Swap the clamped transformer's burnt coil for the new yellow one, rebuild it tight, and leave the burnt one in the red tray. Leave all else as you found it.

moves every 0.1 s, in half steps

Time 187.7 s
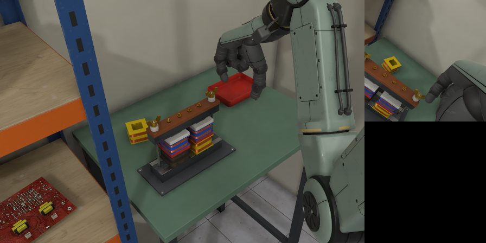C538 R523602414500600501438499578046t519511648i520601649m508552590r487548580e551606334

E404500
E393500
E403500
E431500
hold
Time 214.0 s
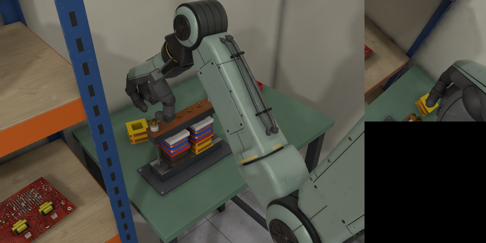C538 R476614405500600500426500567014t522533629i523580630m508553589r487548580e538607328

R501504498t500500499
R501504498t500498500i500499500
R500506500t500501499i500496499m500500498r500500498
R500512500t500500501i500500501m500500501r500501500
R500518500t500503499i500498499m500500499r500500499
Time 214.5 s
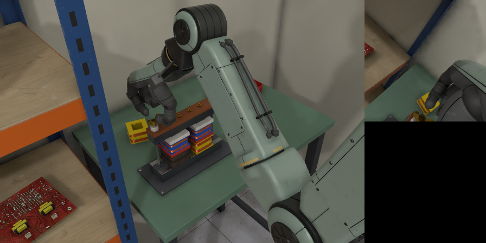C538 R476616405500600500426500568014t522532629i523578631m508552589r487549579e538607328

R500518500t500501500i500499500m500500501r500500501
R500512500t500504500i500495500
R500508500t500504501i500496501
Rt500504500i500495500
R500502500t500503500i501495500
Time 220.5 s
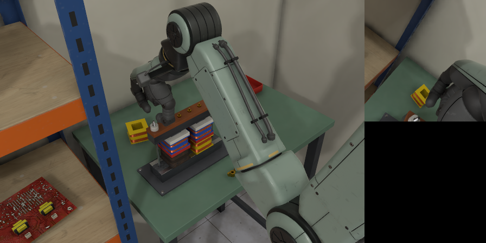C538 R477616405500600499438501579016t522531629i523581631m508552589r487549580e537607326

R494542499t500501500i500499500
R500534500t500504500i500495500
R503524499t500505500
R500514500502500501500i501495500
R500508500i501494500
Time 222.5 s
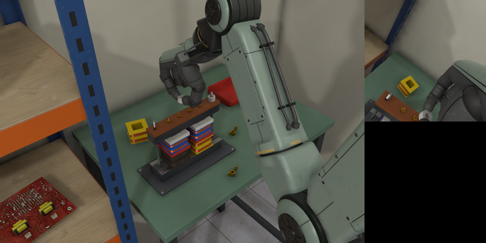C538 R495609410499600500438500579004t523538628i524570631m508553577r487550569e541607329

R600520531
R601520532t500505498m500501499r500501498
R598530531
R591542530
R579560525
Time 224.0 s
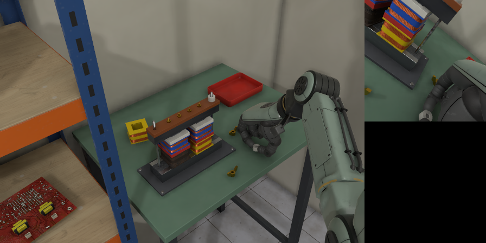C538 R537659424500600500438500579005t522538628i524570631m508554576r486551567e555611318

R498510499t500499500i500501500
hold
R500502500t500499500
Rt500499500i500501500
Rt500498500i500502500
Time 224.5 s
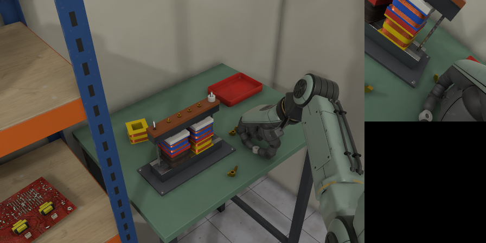C538 R537660424500600500438500579008t522536628i524572631m508554576r486551567e555611318

Rt500494500i499507499m500499502r500499502
Rt500493501i499509499m500499507r500498506
Rt500496501r500498509
Rt501500500m500500507r500498508
R500494500t500502500m500500507r500499506
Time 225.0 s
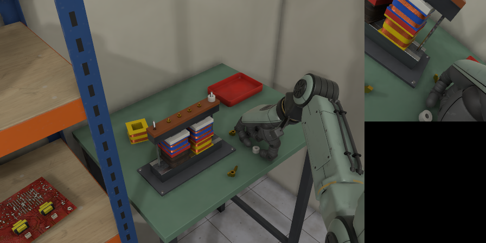C538 R537660424500600500438500579018t523530629i523581630m508553584r487548576e555611318

R497480501m500499506r500500504
R493464501
R486452503r500500501
R480438507
R473422508
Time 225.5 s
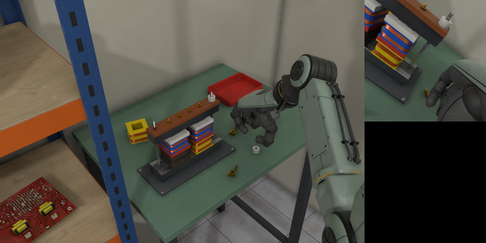C538 R534647425500600500438500579016t522532629i523581630m508552589r487548579e555610320

R466412507m500500501
R466408507
R466408509
R466408509
R462414508
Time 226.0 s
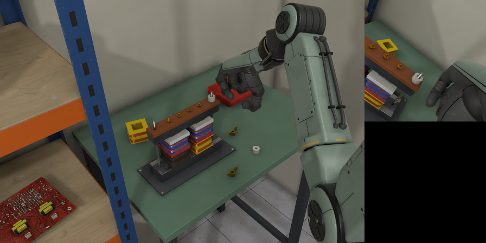C538 R524621427500600501438500579016t522532629i523581630m508552590r487548579e552608330

R452430510
R447450512
R449470513
R458492512
R471518507
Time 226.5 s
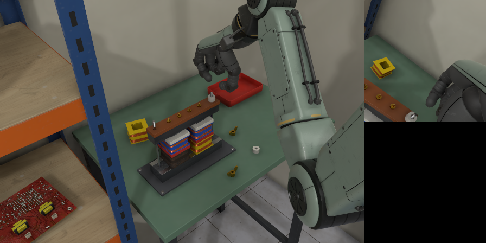C538 R511613430500600500438500579016t522532629i523581630m508552590r487548579e547604340

R481534505
R490540502
R497536501t500503500i500498501
R501528498t500505500i500496501
R501520498i500495500
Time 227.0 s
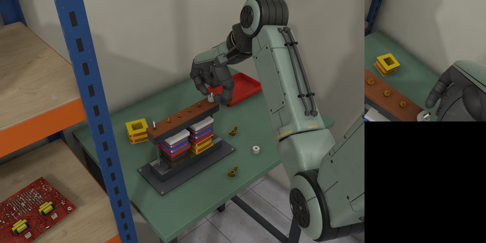C538 R509622430500600500438500579011t522535629i523579631m508552590r487548579e547605336

R500510500i501494500
Ri501495500
Rt500501500i501495500
R500500500t500502500i501495500
Rt500503500i500495500
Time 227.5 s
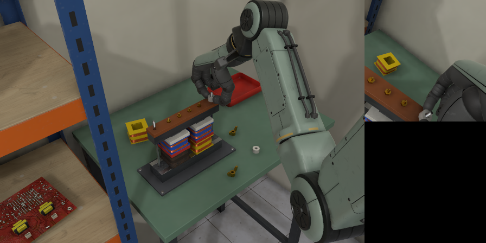C538 R509623431500600500438500579005t522537629i524571631m508552590r487548579e547606335

Rt500500499i500499499
R500494500t500502498i500498498m500500497r500500498
R500480500t501505497i501496497m500499496r500500496
R502464501
R504460502t501506498i501494498m500500496r500500496
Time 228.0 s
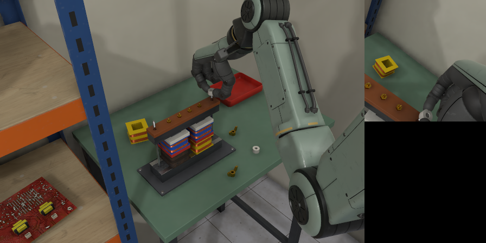C538 R509617431500600500438500579004t523538628i524571630m508551586r487548576e547605337

R510462502m500500496r500500497
R522468505m500500496r500500497
R534482508i501494497m500500496r500501497
R544504508m500500496r500501497
R554524510
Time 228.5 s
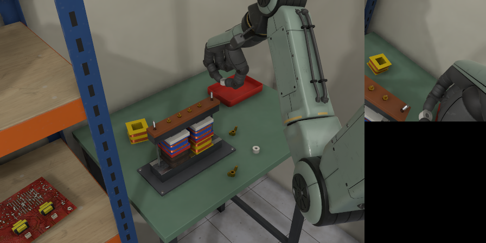C538 R518613432500600500438500579003t523538628i524570631m508552579r487549571e549604341

R568540514m500501497r500501497
R575550517
R577554518
R578560516m500502498r500502499
R573566513
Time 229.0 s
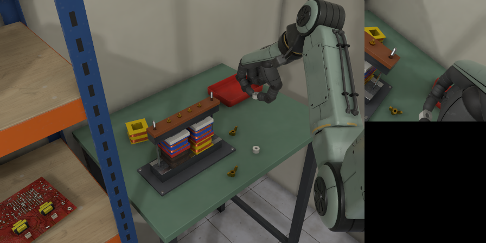C538 R539628437499600500438500579005t523538628i524570631m508554576r487551568e556605338

R566570513
R562576513
R555578513
R550578510
R542570509
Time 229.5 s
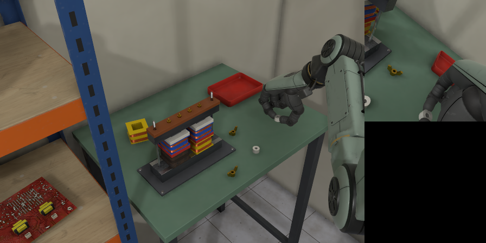C538 R555650440499600499438500579005t523538628i524570631m508554575r487552568e561605336

R533556505
R523542503
R510532502
R502524501t500503499i501496498
R500512500t500501500i500499500
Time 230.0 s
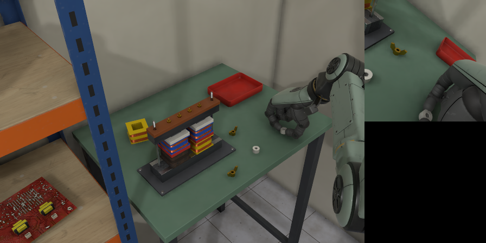C538 R559660441500600500438500579005t523538628i524570631m508554575r487552568e562605337

R500504500t500499500i500501500
R500502500
Rt500499499i500501499
Rt500499500
Rt500495501i499504500
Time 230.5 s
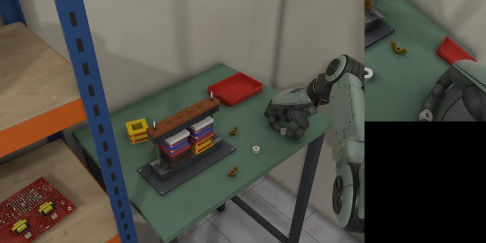C538 R559660441500600500438500579008t522536628i524572630m508554575r487552568e562605336

Rt500491501i499510500m500499506r500498505
Rt500494501i499508500m500499507r500499506
Rt500499500m500500507r500499506
R498490499m500500507r500499506
R498472499t500502499m500499506r500498505
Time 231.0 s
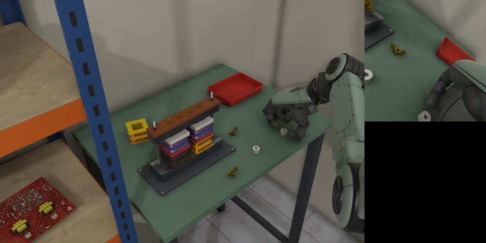C538 R559658441500600500438500579017t522531629i523581630m508553585r487550576e562605336

R500462500m499499505r500498504
R500460500t500501500r500499503
R500472500
R500488500m500500501
hold
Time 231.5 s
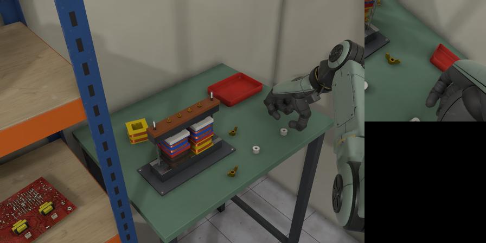C538 R559651441500600500438500579016t522532629i523581630m508552589r487548580e562605337

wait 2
Rt500496505i500505507m500500506
Rt500484516i499519517m499503525
Rt500469519i501535518m499530550
Rt498464513i504536510m500559552
Rt499473503i506519502m501567531
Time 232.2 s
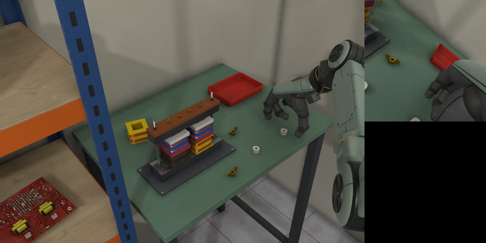C538 R559651441500600500438500579078t522501649i524617650m506580641r487548580e562605337

Rt498487499i507505500m502540510
Rt499494499i505503500m501520500
hold
R498496499t499503501i501498500m500499499
R488486497t499507501i500492500m500492499
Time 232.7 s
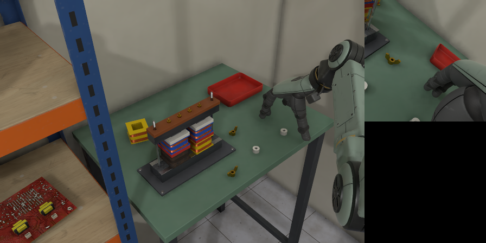C538 R559651441500600500438500579115t520488647i531624650m508624650r487548580e562605337

R477474492t500510501i500490500m500489499
R468462489t500510500i500490500m500489500
R462452486t500510500i500490500m500490500
R457446484t500510500i500489500m500490500
R453440482t500511500i500489500m500489500
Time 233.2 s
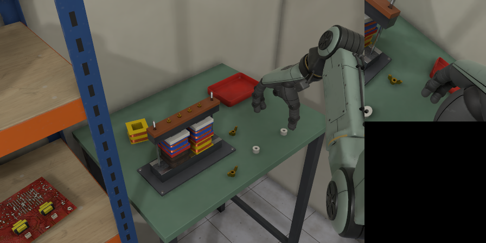C538 R550640438500600500438500579083t519504649i531606650m508607650r487548580e559606335

R450438481t500511500i500490500m500489500
R449436483t500511500i500490500m500489500
R449436483t500510500i500489500m500489500
R447436482t500510500i500495500m500495500
R445436481t500502500i500495500m500495500
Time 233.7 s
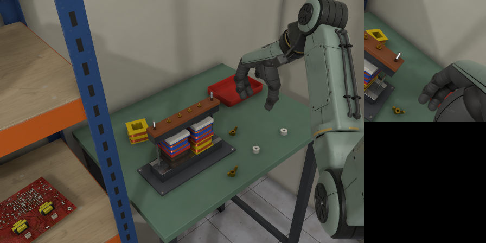C538 R535622432500600500438500579051t519520649i531590650m508590650r487548580e555606336

R445438481t500502500
R441446479t500499500i500499500m500499500
R436454477t500506499i500498500m500498500r500500498
R432464476t500502500i500499500m500499500r500500499
R427474473t500502500
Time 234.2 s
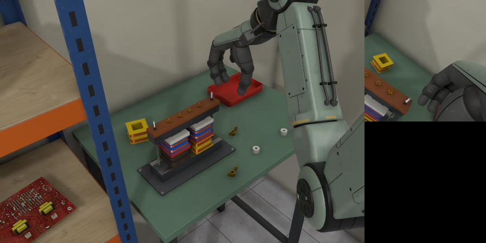C538 R518608426500600500438500579044t520524648i531587650m508587650r487548579e549605339

R423488472m500501500r500500501
R425498472
R432506476
R441514479
R453526482
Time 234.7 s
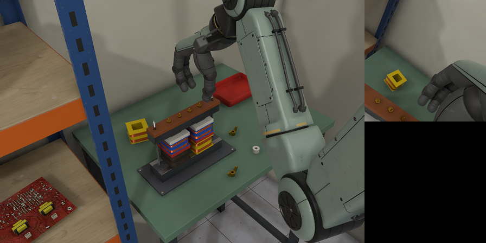C538 R499608419500600500438500579045t520524649i531587650m508588650r487548580e542605336

R464532487
R473534491
R485536494
R493534497
R498530499t500502500i500498500m500498500
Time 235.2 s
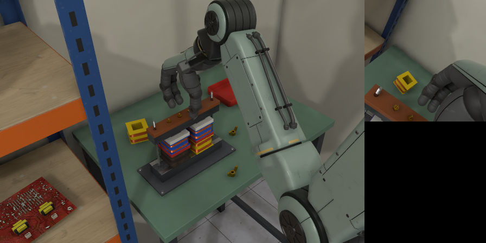C538 R492617417500600500438500579045t520524649i531587650m508588650r487548580e542607330

R500524500t500505500i500495500m500495500
R500516500t500505500
R500510500t500505500i500495500m500495500
Rt500504500i500495500m500495500
Rt500504500i500495500
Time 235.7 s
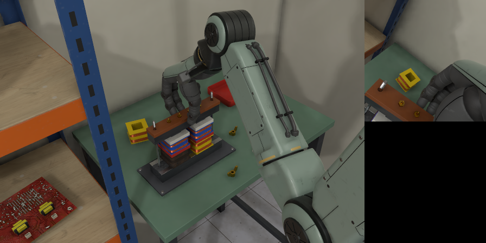C538 R492621417500600500438500579032t520530649i531580650m508581650r487548580e543608328

Rt500504500i500495500m500495500
Rt500501500i500499500m501500500
Rt500508498i499497499m500497499r500500499
Rt501515496i499494498m500495498r500500496
Rt501518495i499491497m499492497
R500490500r500500496
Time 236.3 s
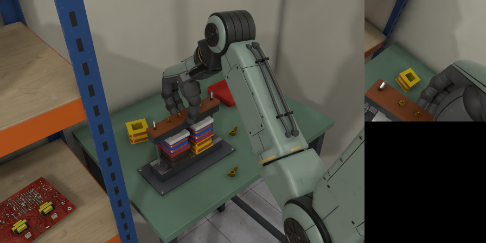C538 R492621417500600500438500579027t520533648i531579650m508579650r487548576e543608328

R500476500t502517496i499490498m499491497r500500497
R500464500m500491497r500500497
R500462500r500501497
R502462501
R506462502t501518495r500501497
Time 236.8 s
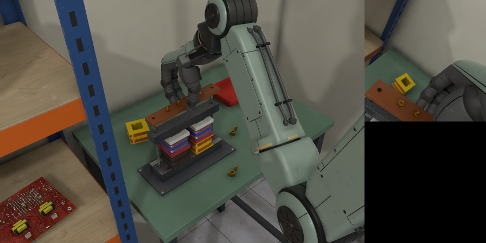C538 R493612417500600500438500579027t520533649i531578650m508579650r487549572e541606332

R519458506
R533458510r500501497
R551470513
R568490518
R586508523r500501499
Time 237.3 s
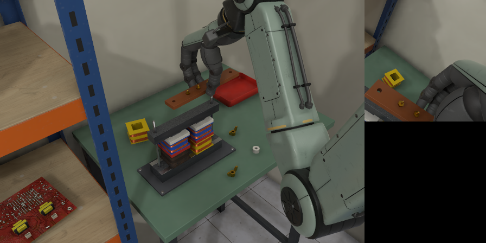C538 R506605421500600500438500579027t520533649i531578650m508579650r487551568e544605337

R596516525
R598530526
R593544526
R582560522
R570576519
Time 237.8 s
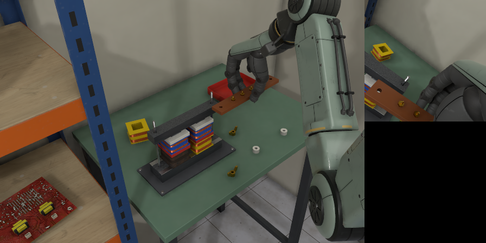C538 R531617427499600500438500579027t520533649i531578650m508579650r487551568e554606335

R557588513
R549594512
R543596512
R541592511
R535580509
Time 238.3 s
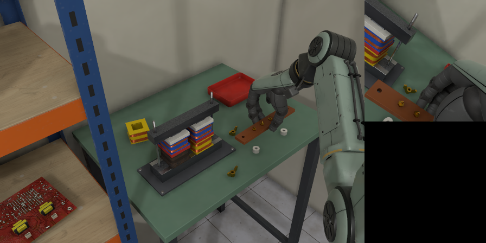C538 R544643431499600499438500579027t519533649i531578650m508579650r487551568e557608328

R529562508
R517546505t503518495i498490497
R506534502t502516496i499491497m499492497
R500522500t501507499i500496499m500497499
R498510499t499500500i501500500m500501500
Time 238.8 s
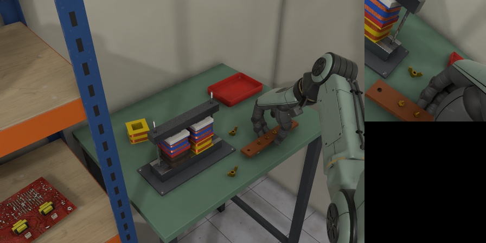C538 R548653432500600500438500579028t520532649i531578650m508579650r487551568e558609327

Ri500501500
R500500500t500500499m500501500
Rt500500499i499501500m500501500
Rt500498500i500502500m500502500
Rt500495500i500507500m500505500r500499502
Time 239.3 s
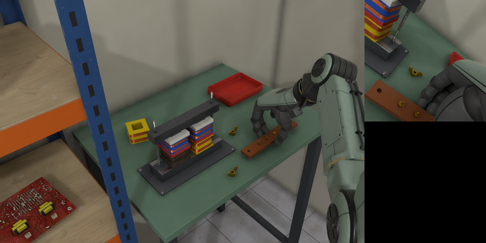C538 R547654432500600500438500579033t519530648i531581650m508582650r487551568e558609327

Rt500493500i500508500m500507500r500498506
Rt500495500m500505500r500499506
Rt500498500i500502500r500499507
R498494499t500501500i500499500m500499500r500499506
R498478499r500499505
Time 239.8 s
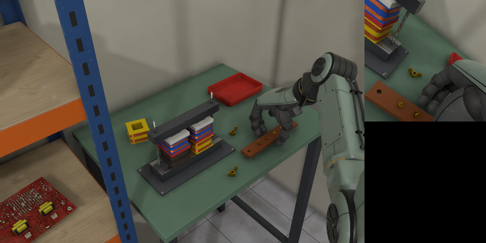C538 R547653432500600500438500579044t519525648i531587650m508587650r487549578e558609327

R498462499
R496454498
R488450497r500500501
R476440494
R466426492
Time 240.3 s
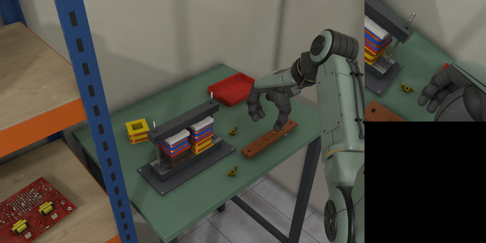C538 R544638431500600500438500579042t519525648i531587650m508586650r487549580e557608328

R459414489
R457406488
R455404488
R449410487
R435422483
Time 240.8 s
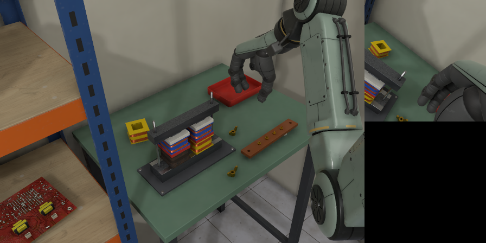C538 R531613427500600501438499579042t519525648i531587650m508586650r487549580e554606335

R422438480
R408462476
R401484473
R401500473
R409514474
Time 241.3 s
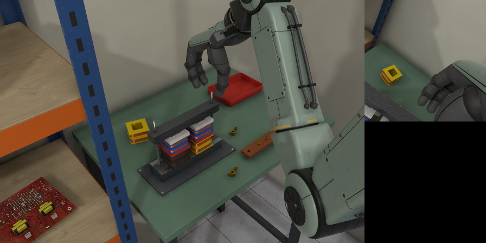C538 R505606420500600500438500579042t519525648i531587650m508586650r487549580e545605337

R424530479
R442542484
R461548490
R477552492
R490548498
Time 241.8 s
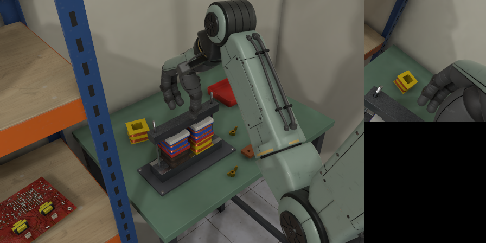C538 R492619417500600500438500579042t519525648i531587650m508586650r487549580e542607330

R498542499t500502500i500496500m500497500
R500530500t500504500i500493500m500495500
R502520501t500504500m500495500
R502510501t500504500i500493500m500495500
R501504498t500504500i500493500m500495500
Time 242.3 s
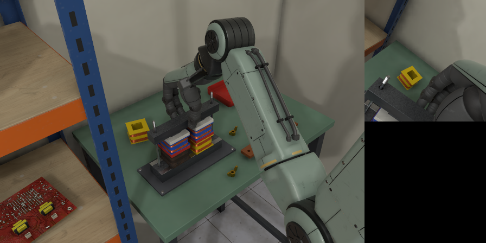C538 R492625417500600500438500579030t519530648i531579651m508580650r487549580e544608326

R500502500t500504500i500493500m500495500
R500502500t500504500i500499499m500495500
Rt500504500m500498500
Rt501508498i499492498m500496498r500500499
Rt502521494i498484496m499490495r500500496
